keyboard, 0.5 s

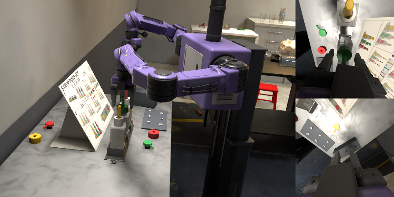R -56 444 1726, 0 100 0, -80 0 61, 32. L -64 533 1339, 0 100 0, -98 0 18, 66. Base. Camera 705, 3 35 94, 100 -8 0

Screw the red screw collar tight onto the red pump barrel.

L> d42 r57 w18 q42
